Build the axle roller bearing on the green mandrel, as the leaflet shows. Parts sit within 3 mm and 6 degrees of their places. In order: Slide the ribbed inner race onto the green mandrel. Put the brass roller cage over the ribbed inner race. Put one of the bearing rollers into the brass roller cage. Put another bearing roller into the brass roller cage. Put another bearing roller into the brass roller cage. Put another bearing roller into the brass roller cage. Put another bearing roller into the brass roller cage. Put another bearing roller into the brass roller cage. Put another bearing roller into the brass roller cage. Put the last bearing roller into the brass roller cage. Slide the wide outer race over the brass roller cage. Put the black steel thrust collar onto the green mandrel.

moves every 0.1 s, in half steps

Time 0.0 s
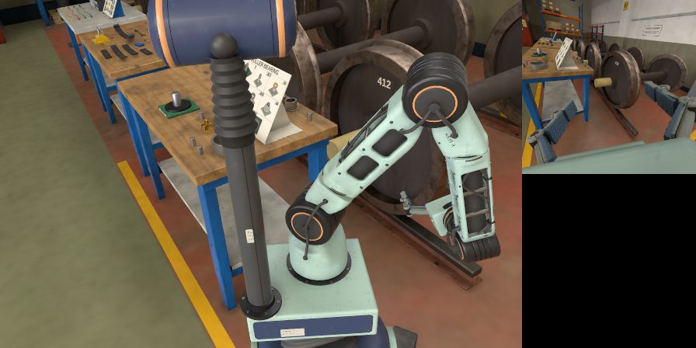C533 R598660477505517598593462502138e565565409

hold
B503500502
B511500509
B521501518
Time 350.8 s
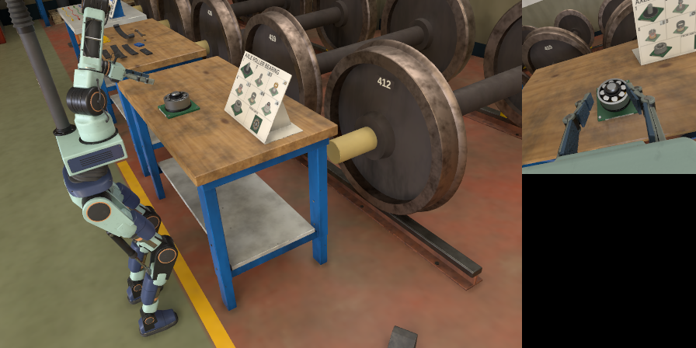C533 R353667741576550542548500412074e343566672

hold
hold
hold
hold
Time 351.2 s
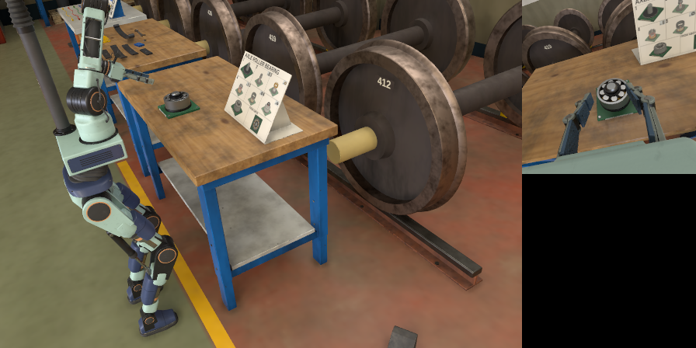C533 R353667741576550541548500412074e343566672

hold
hold
hold
hold
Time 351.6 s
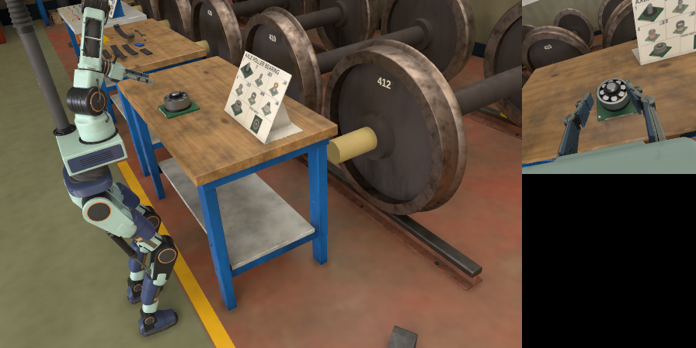C533 R353667741576550541548500412074e343566672

done
